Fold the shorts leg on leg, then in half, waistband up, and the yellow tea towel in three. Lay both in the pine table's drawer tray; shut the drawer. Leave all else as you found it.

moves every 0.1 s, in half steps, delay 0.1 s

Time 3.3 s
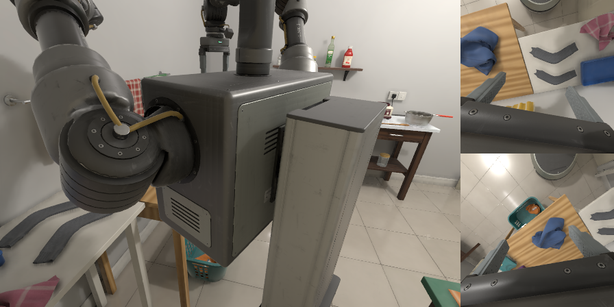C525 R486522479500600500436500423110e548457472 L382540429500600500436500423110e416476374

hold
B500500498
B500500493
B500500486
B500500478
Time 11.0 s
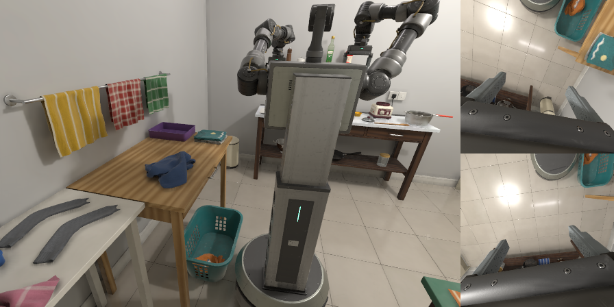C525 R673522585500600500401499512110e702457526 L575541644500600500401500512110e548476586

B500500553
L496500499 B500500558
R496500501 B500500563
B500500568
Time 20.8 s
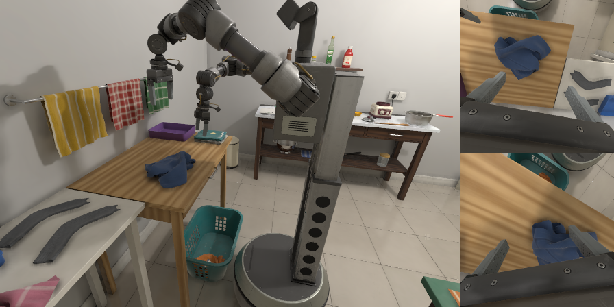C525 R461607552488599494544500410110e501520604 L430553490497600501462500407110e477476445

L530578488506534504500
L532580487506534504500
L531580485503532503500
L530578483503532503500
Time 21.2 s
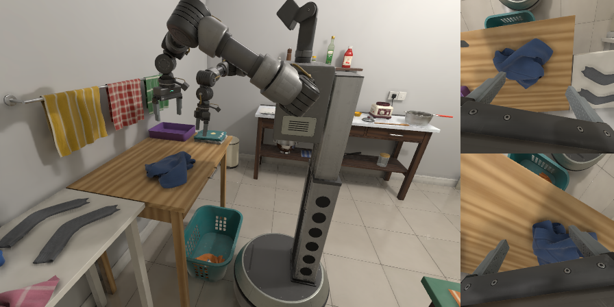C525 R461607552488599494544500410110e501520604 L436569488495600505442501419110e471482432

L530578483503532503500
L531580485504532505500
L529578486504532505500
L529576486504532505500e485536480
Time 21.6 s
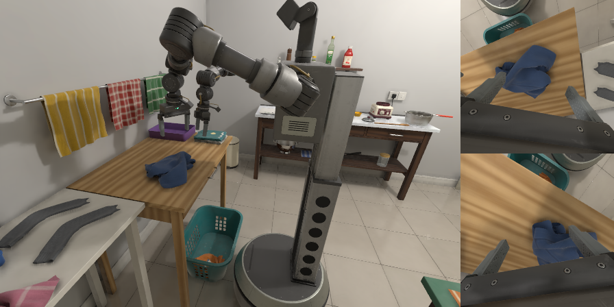C525 R461607552488599494544500410110e501520604 L442585484493599509425501434110e467490425

L525562487503526503500
L520546491503520501500
L511526496
hold
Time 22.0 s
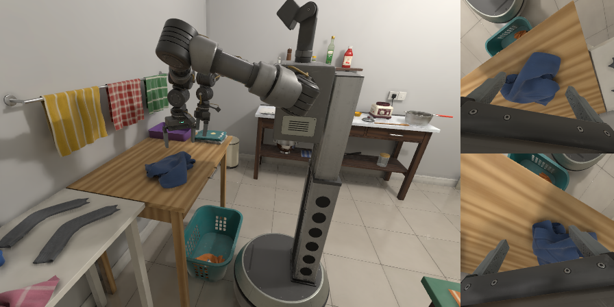C525 R461607552488599494544500410110e501520604 L446596482493599512415500447110e464497422

hold
hold
hold
R497502497500492500460
R492506494502484499500
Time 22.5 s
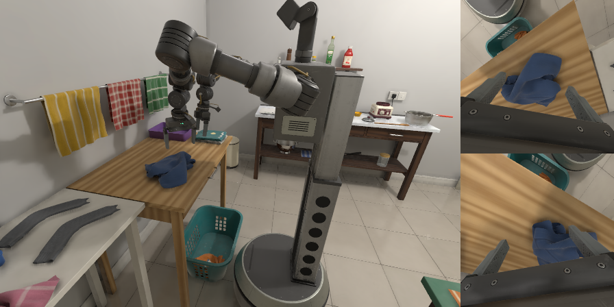C525 R461607552488599494544500410110e501520604 L447597482493599512415501448110e464497421

R485510493504476499500
R478512491503472497500
R475514488503468497500
R475514488504466499500
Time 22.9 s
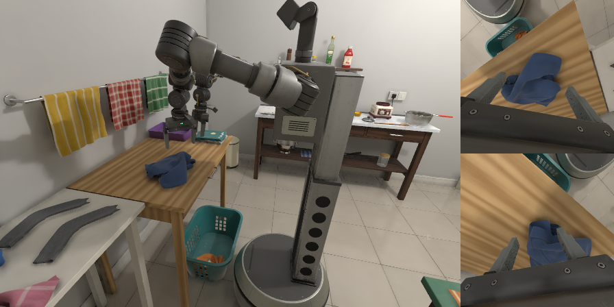C525 R457609550490599494559501419070e499520601 L447597482493599512415501448110e464497421

R476516487504466499500
R477516489504466499500
R476514487503466497500
R475512488505466496500
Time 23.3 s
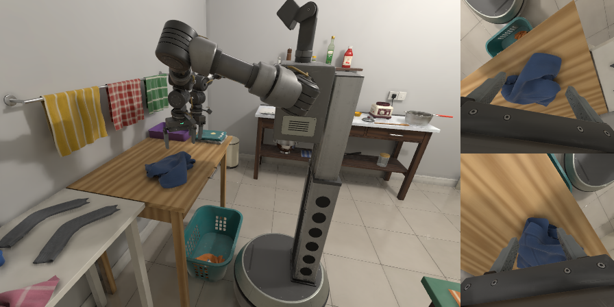C525 R453612548493600494577502436070e496521595 L447597482493599512415500448110e464497421

R475514489506468498500
R476514487504468499500
R477514489504468499500
R475514489504466499500e484496455
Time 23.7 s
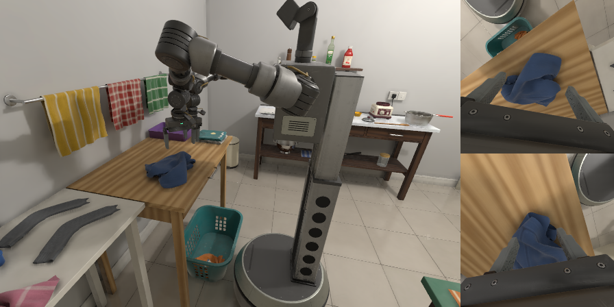C525 R448615545496600496589502455070e492522587 L447597482493599512415501448110e464497421

R475516489504466499500
R475514488504466499500
R476514487503466497500
R477512489503468497500
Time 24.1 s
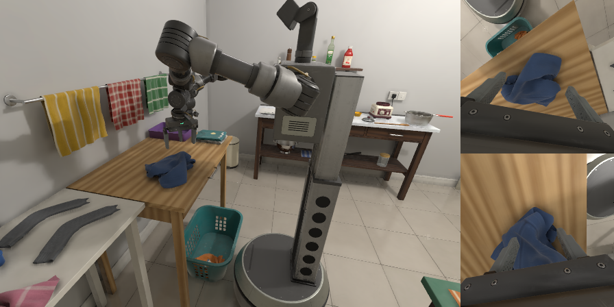C525 R443618543498600498597501478070e490522578 L447597482493599512415501448110e464497421

R480512492504474499500
R485508494504480499500
R492504496
R497502499500496500500
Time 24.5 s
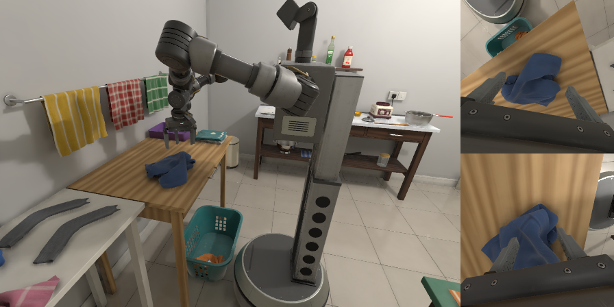C525 R439620541500600500600500495070e488524570 L447597482493599512415501448110e464497421

hold
hold
hold
R499508498
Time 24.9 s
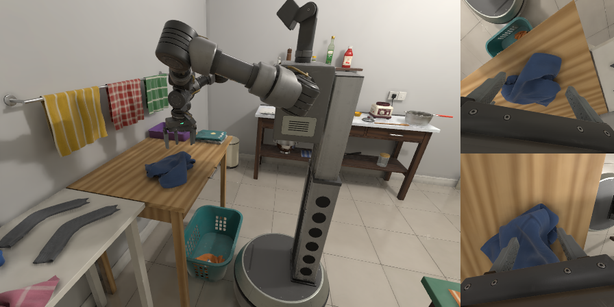C525 R439621541500600500600500496070e487524569 L447597482493599512415501448110e464497421

R497518499
R497532497
R495540498
R494544496
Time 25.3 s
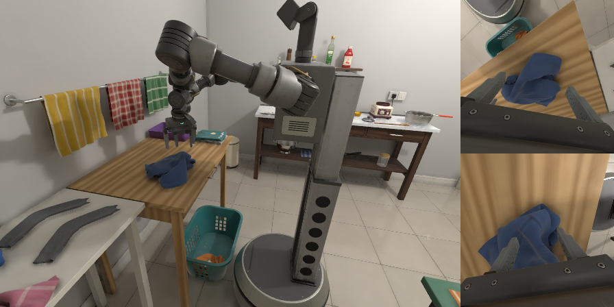C525 R438625541500600500600500495070e487527568 L447597482493599512415501448110e464497421

R494546494
R494544496
R494542496
R496536495
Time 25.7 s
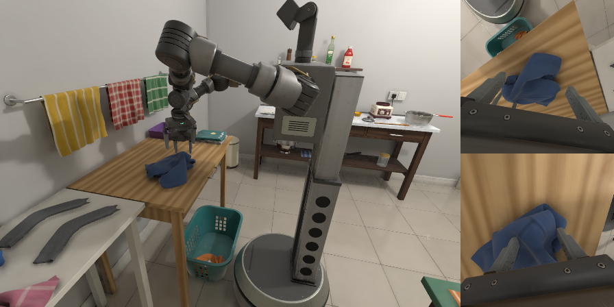C525 R437634540500600500600500495070e487534564 L447597482493599512415501448110e464497421

R497526497
R498514501
hold
R500500500
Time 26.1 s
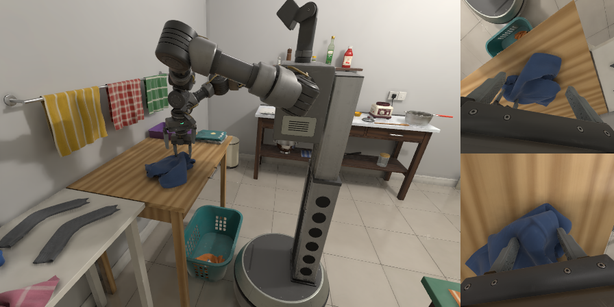C525 R436639540500600500600500496070e487539561 L447597482493599512415501448110e464497421

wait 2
R500500500500500500490
R500500500500500500490
R500500500500500500490
R502500499500500500490
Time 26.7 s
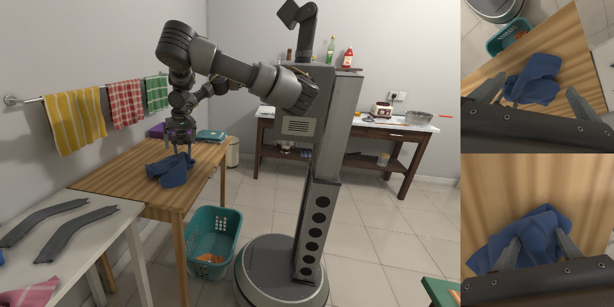C525 R436639540500600500600500495065e487539561 L447597482493599512415501448110e464497421

R502498499500500500490
R500498500500500500490
R500498500500500500490
R500500500500500500490
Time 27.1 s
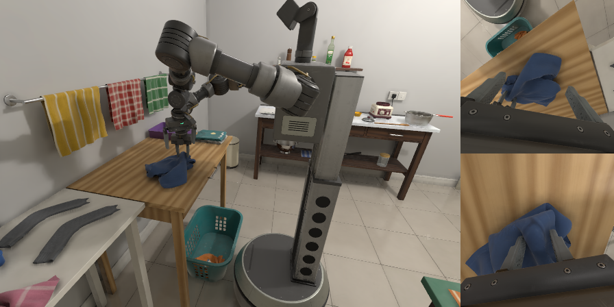C525 R436639540500600500600500495040e487539561 L447597482493599512415501448110e464497421

R500500500500500500490
R500500500500500500490
R502500499500500500490
R502500499500500500490
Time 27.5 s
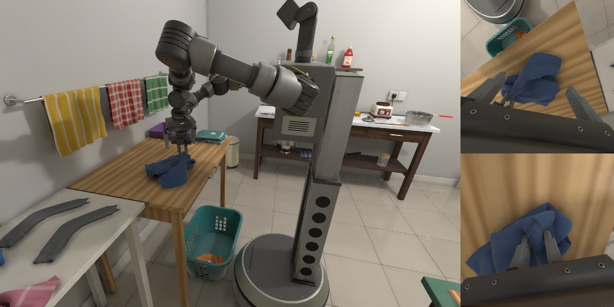C525 R436639539500600500600500496021e487539561 L447597482493599512415501448110e464497421

R501500502500500500490
R501500502500500500492
R501500502500500500495
hold
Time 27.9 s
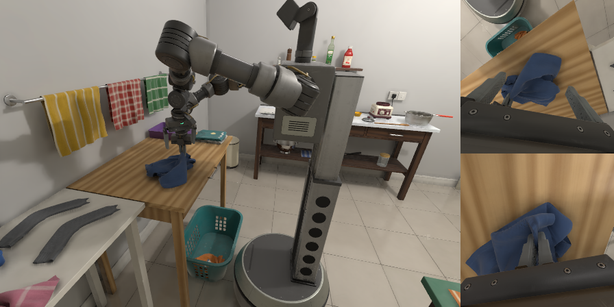C525 R436639540500600500600500496005e487539562 L447597482493599512415501448110e464497421

hold
hold
R500500500500500500490
hold
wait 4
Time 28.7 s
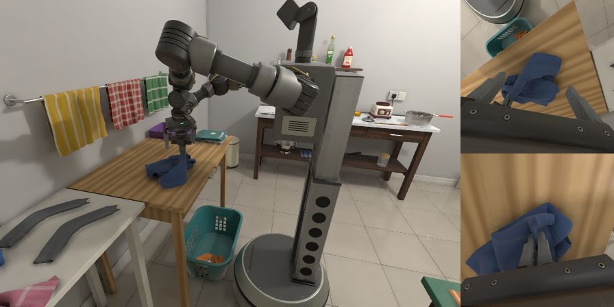C525 R436639540500600500600500496005e487539562 L447597482493599512415501448110e464497421

R498480501501502504500 L499496498503502503500
R494458502502502506500 L501494497509502508500
R489430506503502508500 L503490497516502509500
R489412506503504509500e503430527 L503488497521504512500
R486402507502504512500e506424530 L502486495523506511500
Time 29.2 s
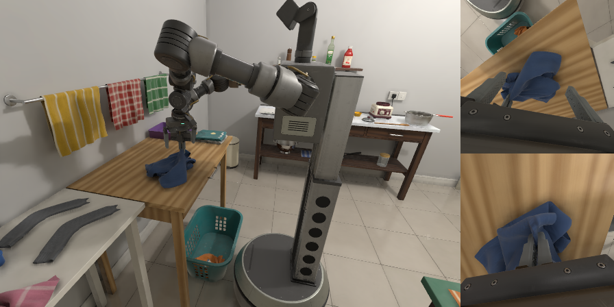C525 R435632540497600501600503494005e487534565 L447596482490598518414500449110e464498417

R486402507502506512500e508422525 L502488495523504511500
R486402507502504512500e510432524 L501486497524504513500
R484400510503504514500e512434523 L500484500524504513500
R486404507502504518500e515436525 L502486499524506513500
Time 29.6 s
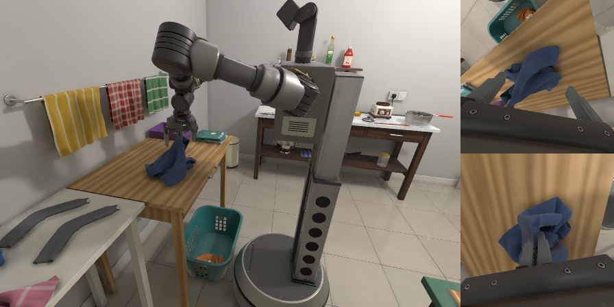C525 R432612541488599503599512491005e488518570 L447593481482593533412500452110e466500404

R482402508503506522500e519434525 L502484499525506512500
R482400508504506524500e523432524 L502482499527506512500
R484400510504506524500 L500482500527506510500
R482400510504504524500 L500482500527506510500
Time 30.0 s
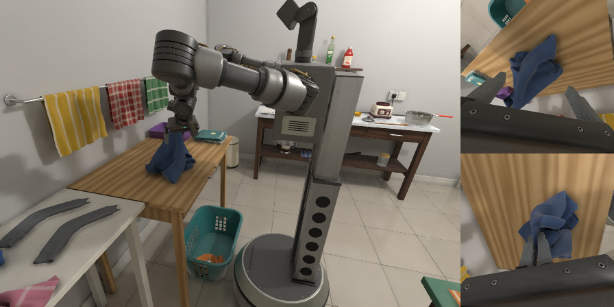C525 R429593543475597505596526488005e492505575 L447590481476584549411500455110e468505391

R483400512504504524500 L500482500527506512500
R482400510504504524500 L500480500527506512500
R482400510504506524500 L502480499527506512500
R482400510504506524500e530444507 L502480499529506511500
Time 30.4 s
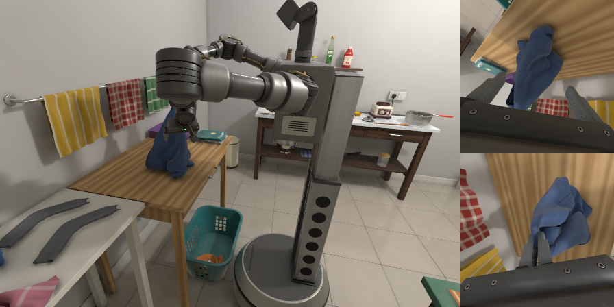C525 R425573545459591509590542486005e497494579 L447586481472571565409501459110e473513378

R483398512502504525500e532444506 L502480499529504511500
R485398512502504525500 L502478499527504512500
R484400514504504524500 L502478499527506512500
R484400514504504524500 L500476500527506512500e524534466
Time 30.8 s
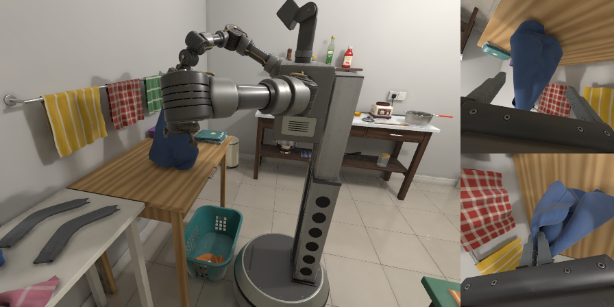C525 R422552547445583512581556484005e503483580 L447582481469555578407501463110e478523368

R483400512504504524500 L500478500527506510500
R486418509503504520500 L500480500522504509500
R490440508501504516500 L500486500515504507500
R496468506 L500492500510502505500
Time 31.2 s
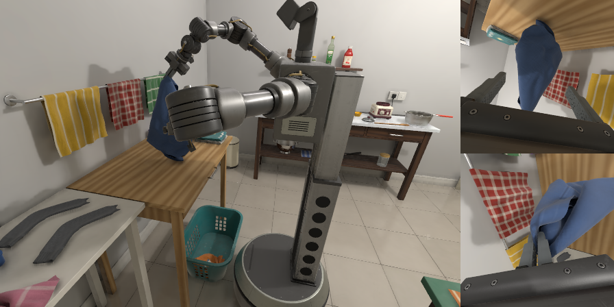C525 R418534550434573516571568484005e508475580 L447578481469538587406501466110e482529363

R499486503
L501500502500500500500
hold
L502500499
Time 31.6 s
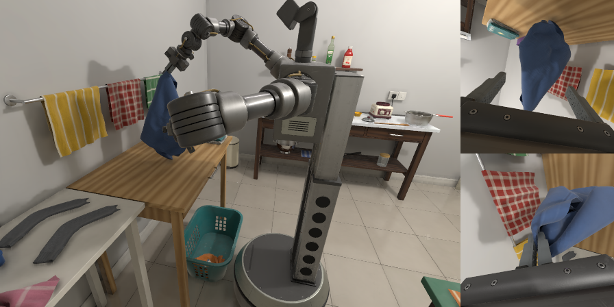C525 R418530550431571516569571483005e509474581 L447577481469534589406500467110e483531362

hold
L502500499
R500498500501500502500
hold
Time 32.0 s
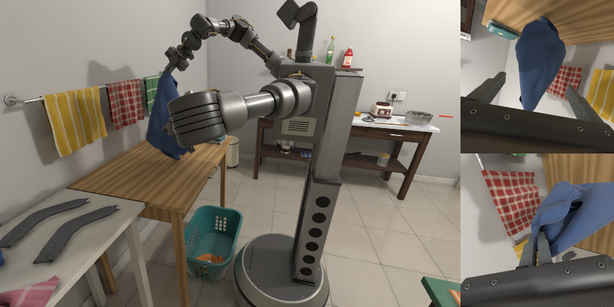C525 R418530550431571516569570483005e509474581 L447577481469534589406500467110e483531362

hold
hold
hold
hold
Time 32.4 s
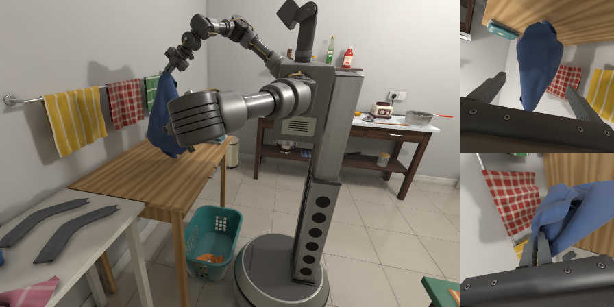C525 R418530550431571517569571483005e509474581 L447577481469534589406500467110e483531362

hold
hold
hold
hold
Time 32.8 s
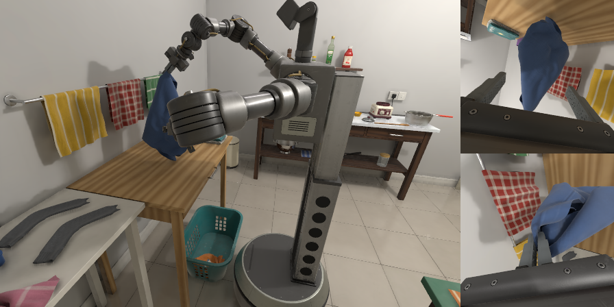C525 R418530550431571516569571483005e509474581 L447577481469534589406500467110e483531362

hold
hold
hold
hold
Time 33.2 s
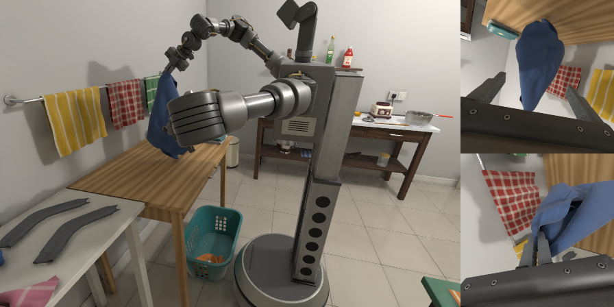C525 R418530550431571516569571483005e509474581 L447577481469534589406500467110e483531362

hold
hold
hold
hold
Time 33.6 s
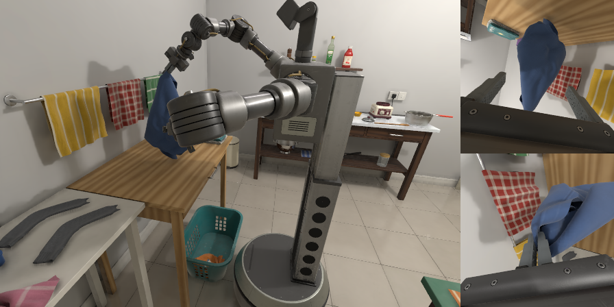C525 R418530550431571517569571483005e509474581 L447577481469534589406500467110e483531362

hold
hold
hold
hold
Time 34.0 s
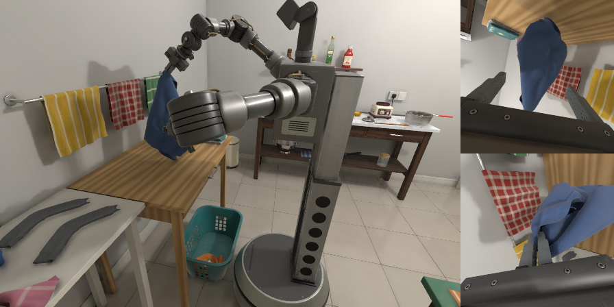C525 R418530550431571516569571483005e509474581 L447577481469534589406500467110e483531362

hold
hold
hold
hold
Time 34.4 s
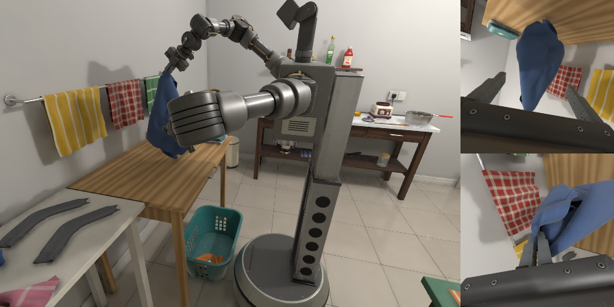C525 R418530550431571517569571483005e509474581 L447577481469534589406500467110e483531362

hold
hold
hold
R503498501493504498500
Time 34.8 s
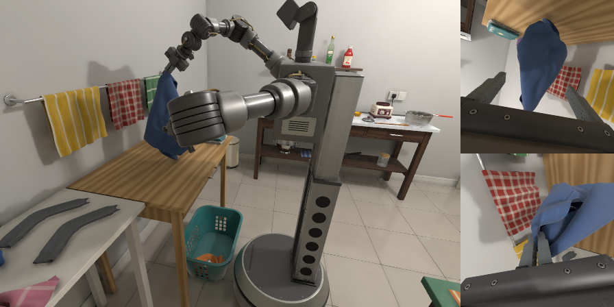C525 R418530550431571516569571483005e509474581 L447577481469534589406500467110e483531362

R504498501488508496500 L503500503
R504500501478512493500 L504500505
R506502500473514490500 L503500508500498500500
R507502502471518489500 L502498506
